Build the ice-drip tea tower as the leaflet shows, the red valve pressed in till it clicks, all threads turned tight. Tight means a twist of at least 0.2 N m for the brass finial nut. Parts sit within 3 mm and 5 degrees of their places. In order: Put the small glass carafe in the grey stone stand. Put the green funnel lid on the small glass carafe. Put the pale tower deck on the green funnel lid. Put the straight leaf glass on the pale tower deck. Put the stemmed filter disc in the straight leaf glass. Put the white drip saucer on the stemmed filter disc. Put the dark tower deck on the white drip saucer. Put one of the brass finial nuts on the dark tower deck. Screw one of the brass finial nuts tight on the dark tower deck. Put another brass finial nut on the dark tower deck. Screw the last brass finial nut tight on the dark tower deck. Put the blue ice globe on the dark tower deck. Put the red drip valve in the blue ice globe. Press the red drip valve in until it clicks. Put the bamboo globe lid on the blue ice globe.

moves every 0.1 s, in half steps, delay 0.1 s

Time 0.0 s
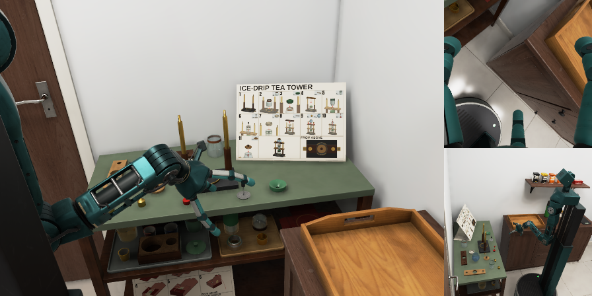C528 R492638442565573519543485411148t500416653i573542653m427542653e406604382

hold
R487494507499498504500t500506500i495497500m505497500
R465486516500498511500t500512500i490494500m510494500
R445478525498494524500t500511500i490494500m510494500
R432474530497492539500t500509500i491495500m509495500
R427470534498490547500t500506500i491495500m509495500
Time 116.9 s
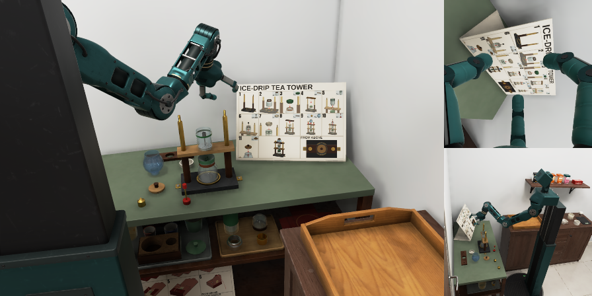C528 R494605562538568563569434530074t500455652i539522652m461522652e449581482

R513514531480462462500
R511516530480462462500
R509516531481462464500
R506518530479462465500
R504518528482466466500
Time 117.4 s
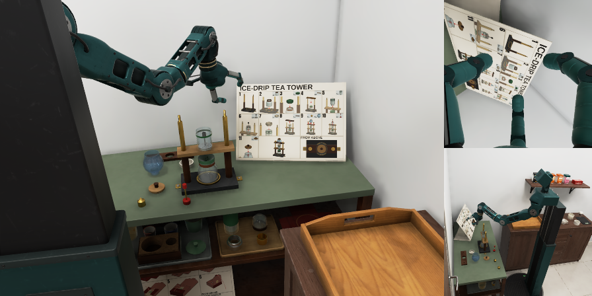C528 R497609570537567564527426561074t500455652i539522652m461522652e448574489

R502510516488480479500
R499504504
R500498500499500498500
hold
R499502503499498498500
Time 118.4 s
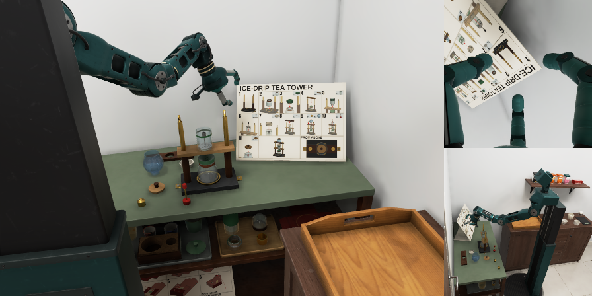C528 R495616579536566566473439575074t500455652i539522652m461522652e443572493

R475526513481462464500
R474524511481460464500
R471524508480460467500
R468524505478460467500
R469520502477462470500
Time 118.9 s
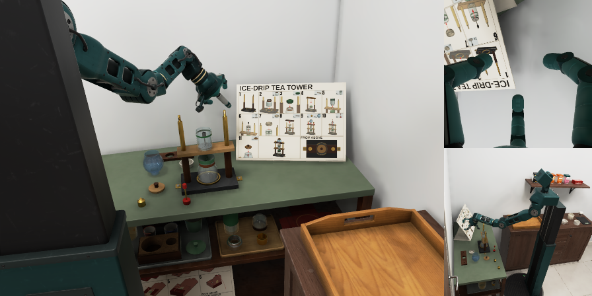C528 R488622581532568566434466567074t500455652i539522652m461522652e435577492

R468520500474462473500
R468518499472460474500
R468518494469458477500
R468516494468460481500
R468516494467460484500
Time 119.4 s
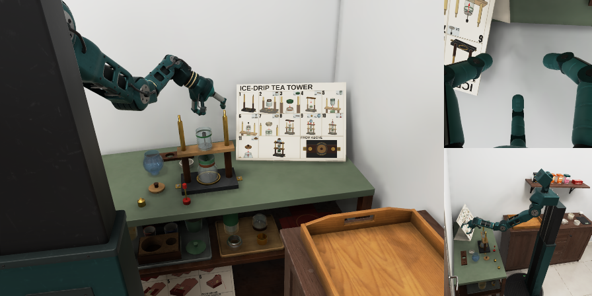C528 R479628580525579556409499541074t500455652i539522652m461522652e430581491

R468518492466458487500
R469516490466458488500
R467516490467456490500
R468516488466456495500
R468514486467456497500
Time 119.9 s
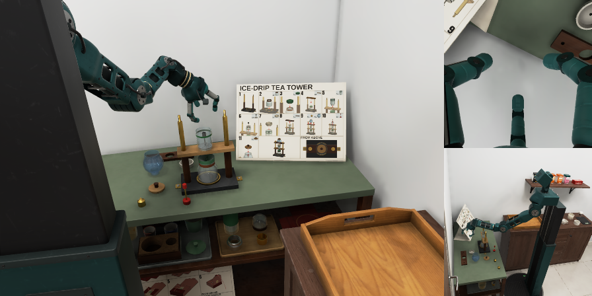C528 R470633577514592536401516499074t500455652i539522652m461522652e428581491

R468514486467456497500
R467516484468454499500
R464518481469454502500
R460520478470454504500
R459520474473452503500
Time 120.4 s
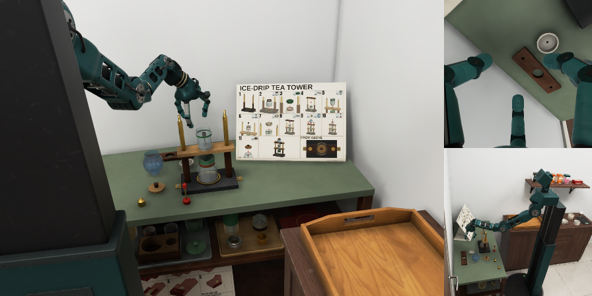C528 R460637571504599511412508454074t500455652i539522652m461522652e427580492

R460518471480454503500
R465516472486462503500
R473512478492472503500
R485508486
hold
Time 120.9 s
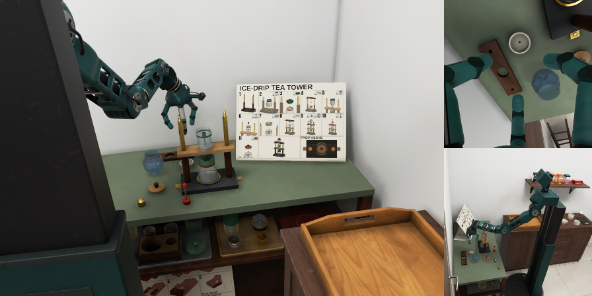C528 R451641565500600500430500429074t500455652i539522652m461522652e425586487

R500500500500500500500
hold
hold
R500508500e501506502
R500520500e501520502
R500534500e500534500
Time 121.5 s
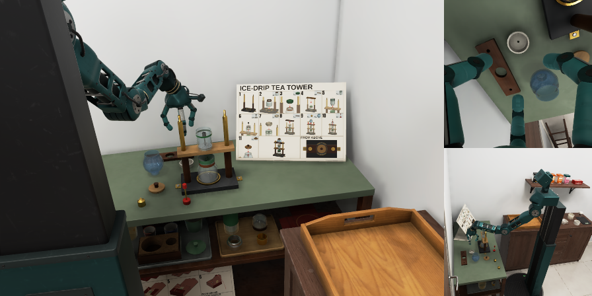C528 R451644565500600500430500429074t500455652i539522652m461522652e425588487

R501546502e500540500
R500554500e500542500
R500548500e500540500
R500540500e500540500
R500536500e500540500
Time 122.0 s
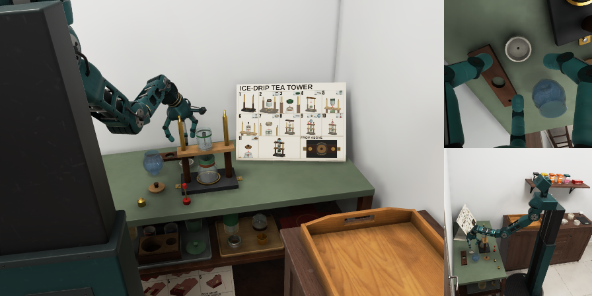C528 R451656565500600500430500429074t500455652i539522652m461522652e425599487

R500538500e500540500
R500540500e500540500
R500540500e500540500
R500538500e500540500
R500536500e500540500
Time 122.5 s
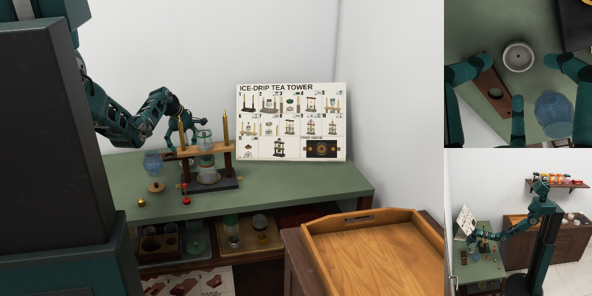C528 R451667565500600500430500429074t500455652i539522652m461522652e425610487

R500530500e500540500
R500516500e500528500
hold
hold
hold
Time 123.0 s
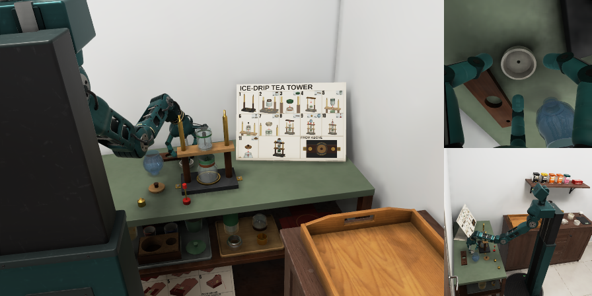C528 R451671565500600500430500429074t500455652i539522652m461522652e425615487

hold
R500504500
R500522500t500501500i498499500m501499500
R502540499t500505499i494496499m506497499
R502542499t500501500i499500500m501500500
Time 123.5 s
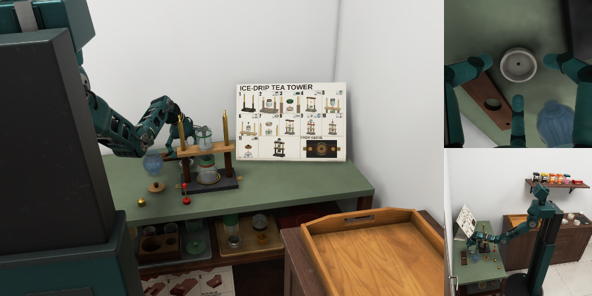C528 R452676565500600500430500429071t500456652i537521652m462522652e425615488

R500532500t500504500i495497500m505497500
R500518500t500500501i501501501m499501501
hold
R500500500500500500500i502501500
hold
Rt500503500i497498500m503498500
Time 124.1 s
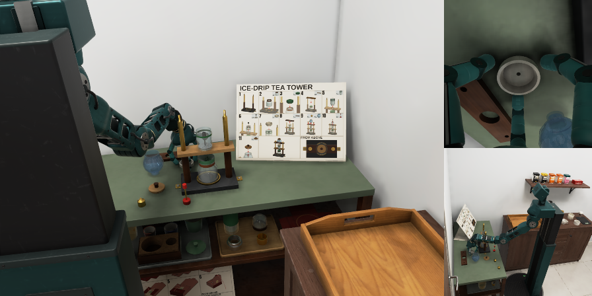C528 R452680565500600500430500429068t500458653i536521653m463521653e425615488

Rt500505500i496497500m504497500
Rt500505500
Rt500505500i496497500m505497500
Rt500505500i496497500m505497500
Rt500505500i496497500
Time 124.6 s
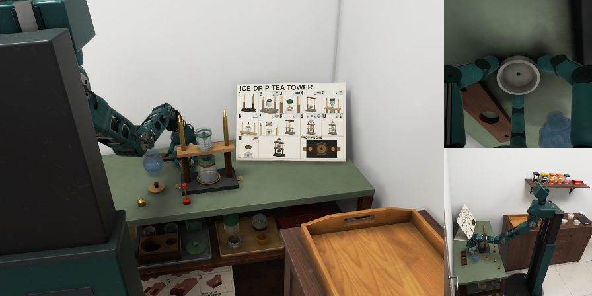C528 R452680565500600500430500429055t500465653i531518653m469518653e425615488

Rt500505500i495497500m501499500
Rt500503499i496498499m504498499
Rt500507498i491495497m510494497
Rt500511496i486492494m515491494
Ri486492494m515491494
Ri486492495
Rm514492495
